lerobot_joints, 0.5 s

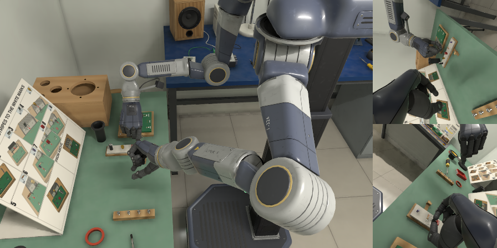R joints -20 18 17 72 34 -87 -89, 430 -36 48, 0 4 -100, -3 100 4, 1, tips 18 34 107, 19 55 108, 6 45 63, -10 42 57, -22 42 51. L joints 76 76 -138 114 -27 -16 32, 417 194 151, 67 13 -73, -18 98 1, 4, tips 15 -33 125, 16 -60 125, 6 -44 74, -10 -40 66, -21 -39 59. Torso joints 710. Base. Camera 309 741 855, -5 -72 -69, -100 6 1
{"right_j1.pos": -20.4, "right_j2.pos": 17.7, "right_j3.pos": 16.8, "right_j4.pos": 71.7, "right_j5.pos": 34.2, "right_j6.pos": -87.0, "right_j7.pos": -88.6, "right_grip.pos": 1, "right_thumb_x.pos": 17.7, "right_thumb_y.pos": 34.4, "right_thumb_z.pos": 106.9, "right_index_x.pos": 18.6, "right_index_y.pos": 55.1, "right_index_z.pos": 108.2, "right_middle_x.pos": 6.4, "right_middle_y.pos": 45.1, "right_middle_z.pos": 62.7, "right_ring_x.pos": -10.1, "right_ring_y.pos": 42.0, "right_ring_z.pos": 56.5, "right_little_x.pos": -21.8, "right_little_y.pos": 41.7, "right_little_z.pos": 51.3, "left_j1.pos": 76.2, "left_j2.pos": 76.1, "left_j3.pos": -138.1, "left_j4.pos": 113.9, "left_j5.pos": -26.9, "left_j6.pos": -15.7, "left_j7.pos": 31.6, "left_grip.pos": 5, "left_thumb_x.pos": 14.6, "left_thumb_y.pos": -32.6, "left_thumb_z.pos": 124.8, "left_index_x.pos": 15.6, "left_index_y.pos": -60.4, "left_index_z.pos": 125.5, "left_middle_x.pos": 6.1, "left_middle_y.pos": -43.8, "left_middle_z.pos": 74.2, "left_ring_x.pos": -9.9, "left_ring_y.pos": -40.1, "left_ring_z.pos": 65.9, "left_little_x.pos": -21.4, "left_little_y.pos": -39.0, "left_little_z.pos": 59.4, "t1.pos": 709.8, "forward.pos": 0.0, "left.pos": 0.0, "turn_left.pos": 0.0}

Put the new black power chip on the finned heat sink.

{"right_j1.pos": -5.8, "right_j2.pos": 23.5, "right_j3.pos": 19.6, "right_j4.pos": 63.7, "right_j5.pos": 30.4, "right_j6.pos": -95.1, "right_j7.pos": -102.9, "right_grip.pos": 1, "right_thumb_x.pos": 18.5, "right_thumb_y.pos": 41.6, "right_thumb_z.pos": 103.5, "right_index_x.pos": 20.1, "right_index_y.pos": 48.7, "right_index_z.pos": 104.8, "right_middle_x.pos": 6.4, "right_middle_y.pos": 45.1, "right_middle_z.pos": 62.7, "right_ring_x.pos": -10.1, "right_ring_y.pos": 42.1, "right_ring_z.pos": 56.4, "right_little_x.pos": -21.2, "right_little_y.pos": 40.8, "right_little_z.pos": 51.9, "left_j1.pos": 76.3, "left_j2.pos": 76.2, "left_j3.pos": -138.1, "left_j4.pos": 113.9, "left_j5.pos": -26.9, "left_j6.pos": -15.7, "left_j7.pos": 31.6, "left_grip.pos": 4, "left_thumb_x.pos": 14.6, "left_thumb_y.pos": -32.1, "left_thumb_z.pos": 124.2, "left_index_x.pos": 15.1, "left_index_y.pos": -60.7, "left_index_z.pos": 125.7, "left_middle_x.pos": 6.1, "left_middle_y.pos": -43.6, "left_middle_z.pos": 73.4, "left_ring_x.pos": -10.0, "left_ring_y.pos": -40.2, "left_ring_z.pos": 65.7, "left_little_x.pos": -21.0, "left_little_y.pos": -38.9, "left_little_z.pos": 58.8, "t1.pos": 709.8, "forward.pos": 0.0, "left.pos": 0.0, "turn_left.pos": 0.0}
